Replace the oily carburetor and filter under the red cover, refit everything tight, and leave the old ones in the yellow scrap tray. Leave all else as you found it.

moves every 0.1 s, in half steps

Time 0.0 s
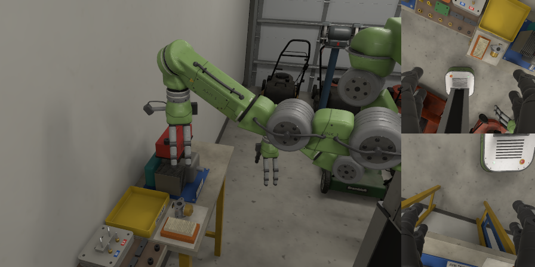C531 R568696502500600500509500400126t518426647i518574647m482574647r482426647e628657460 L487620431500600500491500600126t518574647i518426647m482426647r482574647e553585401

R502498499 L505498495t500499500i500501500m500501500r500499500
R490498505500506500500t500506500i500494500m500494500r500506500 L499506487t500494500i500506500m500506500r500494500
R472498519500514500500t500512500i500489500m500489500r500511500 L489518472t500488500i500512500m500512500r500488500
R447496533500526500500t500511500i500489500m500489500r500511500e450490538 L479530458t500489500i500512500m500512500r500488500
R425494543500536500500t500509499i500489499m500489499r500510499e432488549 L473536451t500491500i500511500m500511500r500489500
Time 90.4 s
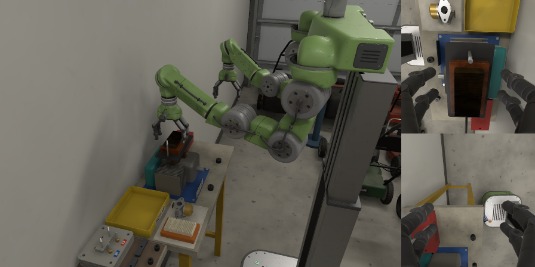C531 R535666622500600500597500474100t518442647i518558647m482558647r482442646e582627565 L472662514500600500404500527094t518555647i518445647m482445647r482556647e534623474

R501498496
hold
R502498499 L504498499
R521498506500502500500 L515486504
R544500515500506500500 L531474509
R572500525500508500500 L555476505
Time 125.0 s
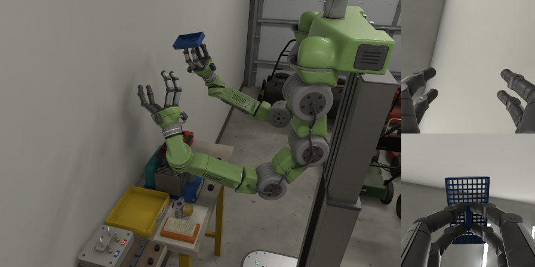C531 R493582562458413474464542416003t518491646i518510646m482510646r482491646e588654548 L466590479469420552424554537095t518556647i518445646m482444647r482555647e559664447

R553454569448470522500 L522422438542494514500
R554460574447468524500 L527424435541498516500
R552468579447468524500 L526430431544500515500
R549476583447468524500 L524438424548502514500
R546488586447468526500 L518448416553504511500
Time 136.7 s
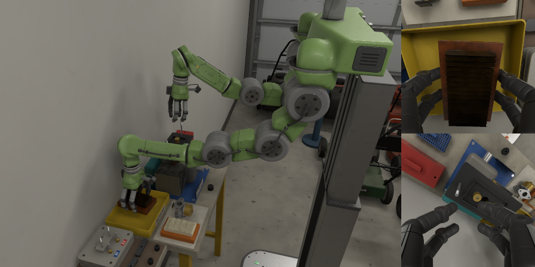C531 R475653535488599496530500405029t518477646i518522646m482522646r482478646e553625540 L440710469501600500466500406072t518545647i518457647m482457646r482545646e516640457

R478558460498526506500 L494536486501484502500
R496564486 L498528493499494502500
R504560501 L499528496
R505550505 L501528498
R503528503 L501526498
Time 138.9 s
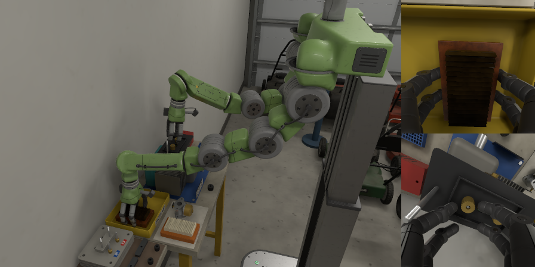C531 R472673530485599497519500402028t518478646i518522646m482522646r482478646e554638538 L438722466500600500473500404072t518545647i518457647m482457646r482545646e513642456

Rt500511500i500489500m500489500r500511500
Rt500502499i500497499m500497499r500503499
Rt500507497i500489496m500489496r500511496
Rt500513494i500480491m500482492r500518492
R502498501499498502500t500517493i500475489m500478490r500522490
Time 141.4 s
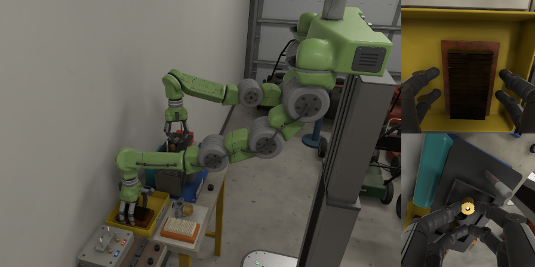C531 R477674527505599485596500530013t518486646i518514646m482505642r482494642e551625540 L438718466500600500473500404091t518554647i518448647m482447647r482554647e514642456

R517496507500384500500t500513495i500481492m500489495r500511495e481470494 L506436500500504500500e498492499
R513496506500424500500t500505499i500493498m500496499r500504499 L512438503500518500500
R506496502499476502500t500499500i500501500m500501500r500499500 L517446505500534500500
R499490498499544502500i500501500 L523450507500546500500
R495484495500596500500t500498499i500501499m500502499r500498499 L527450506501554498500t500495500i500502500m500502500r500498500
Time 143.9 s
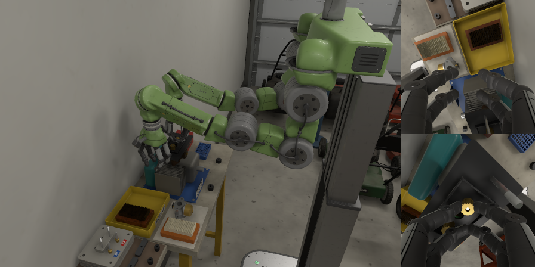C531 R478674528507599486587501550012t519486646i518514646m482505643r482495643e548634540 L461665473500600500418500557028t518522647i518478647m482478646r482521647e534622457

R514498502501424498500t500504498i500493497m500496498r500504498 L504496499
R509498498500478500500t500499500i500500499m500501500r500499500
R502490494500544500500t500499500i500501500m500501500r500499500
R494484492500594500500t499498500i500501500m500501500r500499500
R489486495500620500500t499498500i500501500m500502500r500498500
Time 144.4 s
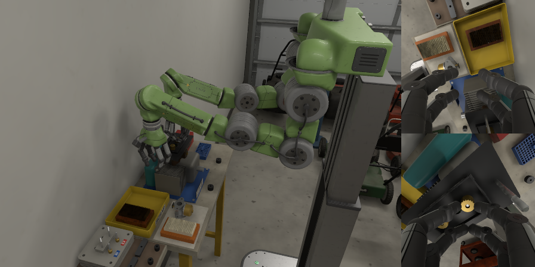C531 R479673527510599487580500559017t519483647i518516646m482507644r482493644e548632539 L461665473500600500418500557028t518522647i518478646m482478646r482521647e534622457

R488494499500626500500i500502500m500503500r500497500
R487498501500626500500m500508501r500493501
R487498502500626500500m500509502r500492502
R488498507500626500500i500501500m500508502r500492502
R491500510500624500500t500503500i500498500m500501502r500498502
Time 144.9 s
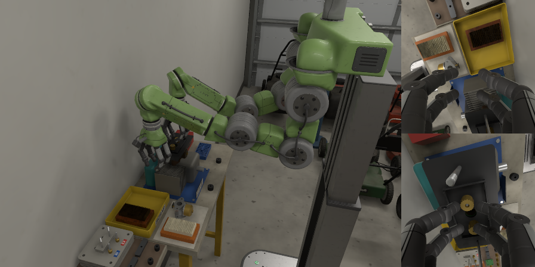C531 R474672527491599487583500444021t519481647i518518646m482516645r482484645e548645539 L461665473500600500418500557028t518522647i518478646m482478646r482521647e534622457

R494506513500624500500t500505500i500496500r500502501
R496512513500616500500t500505500m500497501r500503501
R498510508500576500500t499500500i500496500m500496500r500504500
R501506502500522500500t500502500i500499500m500499500r500501500
R505502495500456500500t500509496i500490496m500490496r500509496
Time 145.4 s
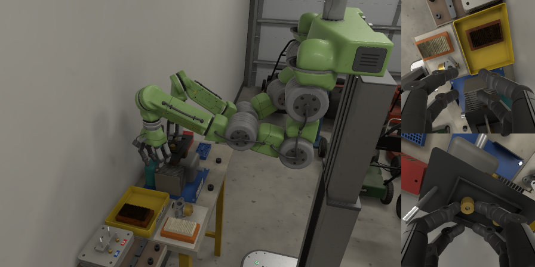C531 R472674530485599497520500402017t518483647i518516647m482514647r482487646e548650538 L461665473500600500418500557028t518522647i518478646m482478646r482521647e534622457

R509500490500406500500t500517493i500481491m500482491r500518491
R512498487500380500500t500520491i500475488m500477488r500522488
R514498487498374499500m500484491r500516491
R517498490498374499500i500475488m500484492r500516492
R520496495499376502500
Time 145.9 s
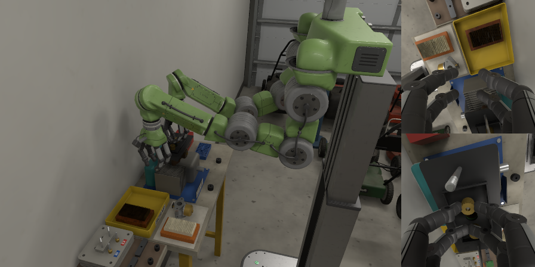C531 R474674527493599486589499454013t518486646i518514646m482505643r482495642e548644540 L461665473500600500418500557028t518522647i518478646m482478646r482521647e534622457

R520498497499376502500
R520498502499374502500
R519498506500374500500
R517498507500382500500t500514494i500481492m500488494r500512494
R513498506500424500500t500505498i500493498m500496498r500504498
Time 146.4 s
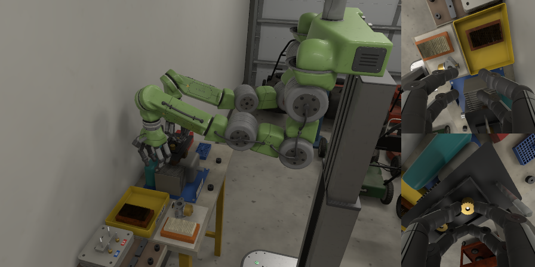C531 R479674528511599488575500566013t519486646i518514646m482505643r482495643e548631539 L461665473500600500418500557028t518522647i518478646m482478646r482521647e534622457

R508498502t500499500i500501500m500501500r500499500
Rt500499500i500501500m500501500r500499500
R504498499500500500500t500499500i500502500m500501500r500498500
Rt500498500i500502500m500502500r500498500e508450500
Rt500497500i500503500m500502500r500498500e508450500
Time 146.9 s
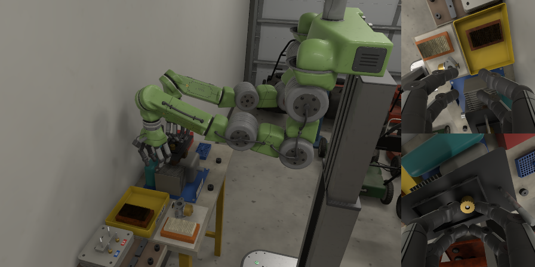C531 R480674528512599489565500576018t519483647i518517646m482507643r482492643e548629539 L461665473500600500418500557028t518522647i518478646m482478646r482521647e534622457

Ri500502500m500502500
Rt500499500i500501500m500506502r500494502
Rm500508502r500492502
Rm500508502r500492502 L503500503
Rr500495502
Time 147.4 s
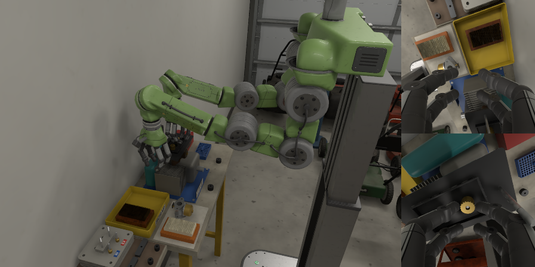C531 R480674528512599489565500576022t519481647i518519646m482515645r482484645e547629539 L461665473500600500418500557028t518522647i518478646m482478646r482521647e534622457

Rm500503501r500497501
Rm500502501r500498501
hold
R500494500500526500500e499500502
R495486496500574500500e503500503
R489484495500610500500e509504505
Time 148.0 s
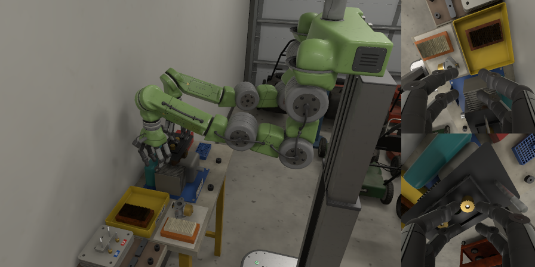C531 R478672527508599486586500550022t519481647i518519646m482519646r482481646e548629540 L461665473500600500418500557028t518522647i518478646m482478646r482521647e534622457

R487492494500624500500
R488498499500626500500
R489500501500626500500
R488498505500626500500
R488498507500626500500
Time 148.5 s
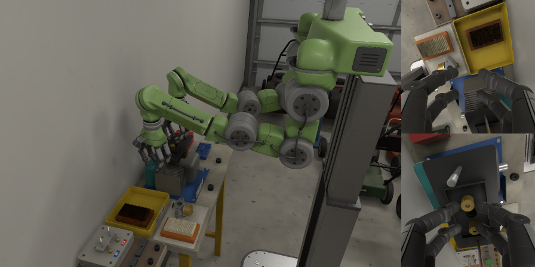C531 R474672527491599487583500444022t519481647i518519646m482519646r482481646e551639540 L461665473500600500418500557028t518522647i518478646m482478646r482521647e534622457

R490502512500626500500t500506500i500496500m500495500r500505500
R494512513500626500500e502524492
R499514512498598499500t500506500i500496500r500505500
R500508506498550499500t500500499i500501500m500495500r500505500
R502502499500488500500t500508497i500491497m500492497r500508497
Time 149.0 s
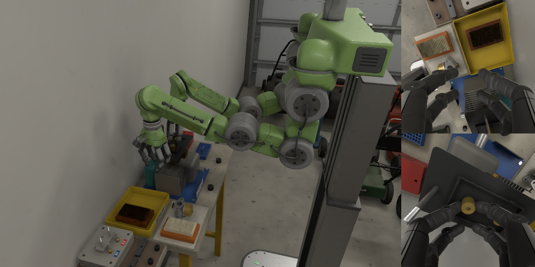C531 R472674530485599496521499402017t519485647i518517647m482513646r482487646e552645538 L461665473500600500418500557028t518522647i518478646m482478646r482521647e534622457

R507500491500428500500t500514494i500481492m500483492r500517492
R510500488500390500500t500519492i500474488m500478488r500522488
R514498487500376500500m500483491r500517491
R517498490500374500500t500519491i500474487
R519498493499374502500
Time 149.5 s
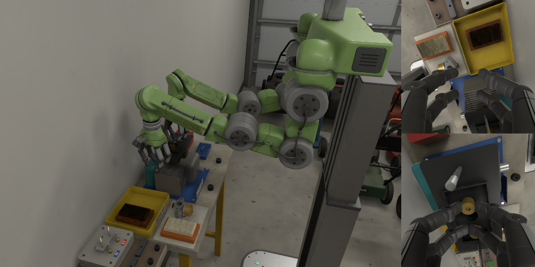C531 R474674527495599485593500464013t519486646i518515646m482505643r482495643e551639540 L461665473500600500418500557028t518522647i518478646m482478646r482521647e534622457

R520498497499374502500
R521498500500376500500
R520498504500376500500
R519498507500376500500
R514498508500400500500t500510496i500487495m500492496r500508496
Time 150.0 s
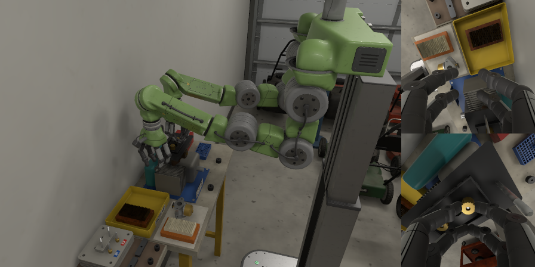C531 R479674527511599488575500567013t519486646i518515646m482505643r482495643e549627539 L461665473500600500418500557028t518522647i518478646m482478646r482521647e534622457

R509498505500448500500t500499500i500499500m500499500r500501500
R502494501500512500500i500501500m500501500r500499500
R497486497500574500500t500498500i500501500m500501500r500499500
R491484495500612500500t500499500i500502500m500502500r500498500
R488490497500624500500t500498500i500502500m500502500r500498500
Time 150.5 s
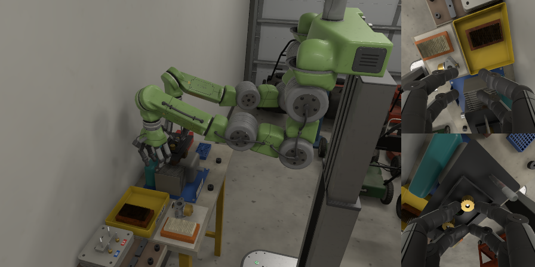C531 R477672527505599485595500530018t519483647i518517646m482508644r482492644e549628540 L461665473500600500418500557028t518522647i518478646m482478646r482521647e534622457

R488496499500626500500t500498500m500503500r500497500
R487498501500626500500m500506501r500494501
R486498504500624500500m500508502r500492502
R488498507500624500500m500507502r500493502
R491504510500624500500t499506499i500495500m500500502r500500502
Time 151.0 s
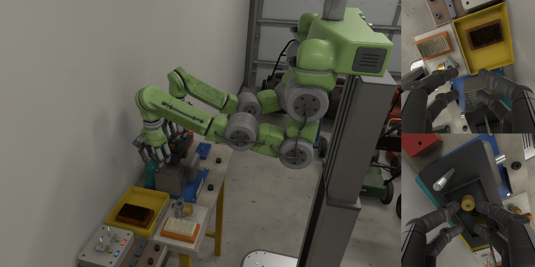C531 R473671528490599488576500435022t519481647i518519646m482515645r482485645e551641539 L461665473500600500418500557028t518522647i518478646m482478646r482521647e534622457

R494512513500626500500m500498501
R497514512500600500500t499506500m500497501
R500508506500550500500t500501500i500499500m500501500r500501500
R504504499500488500500t500507497i500488495m500491496r500509496
R507502491500428500500t500515493i500479490m500482491r500518491
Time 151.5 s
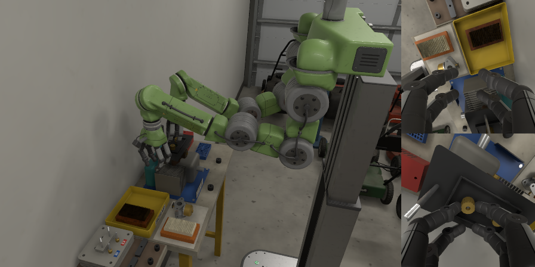C531 R472674529485599495532500405015t518485647i518516646m482510644r482491645e551645538 L461665473500600500418500557028t518522647i518478646m482478646r482521647e534622457

R510500488500388500500t500519491i500473487m500477488r500523488
R514498487500376500500m500484492r500516492
R517498490500374500500i500474488m500484492r500516492
R518498495498374499500
R520498497498376499500
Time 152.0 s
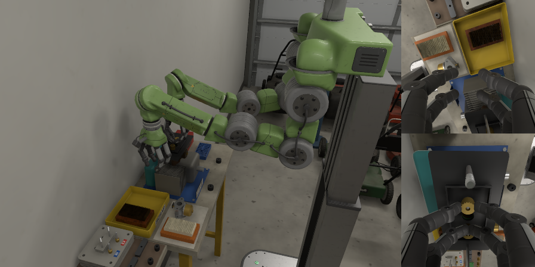C531 R475674527498599484599499485013t518486646i518515646m482506643r482495643e550638540 L461665473500600500418500557028t518522647i518478646m482478646r482521647e534622457

R518498501499376502500
R519498506499374502500
R519498507500374500500
R514498508500402500500t500510496i500487495m500492496r500508496
R507498504500450500500t500501500i500500501m500499500r500501500
